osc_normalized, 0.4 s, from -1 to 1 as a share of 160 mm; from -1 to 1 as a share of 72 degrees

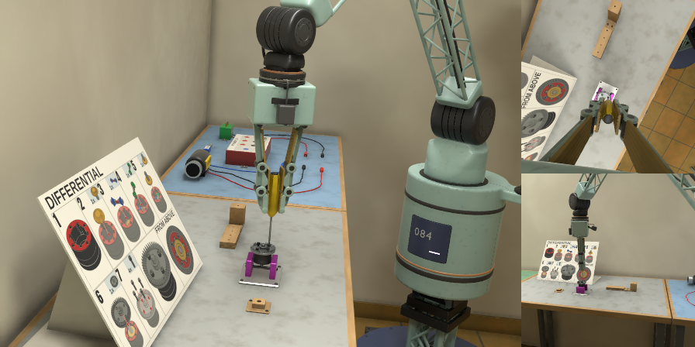R 841 -29 165, 0 0 -100, -78 63 0, 21. Base. Camera 1839 758 584, -74 -61 -28, -65 76 7

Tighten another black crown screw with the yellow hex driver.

[0.000, 0.000, 0.000, -0.005, -0.005, -0.464, 1.00, 0.000, 0.000, 0.000]
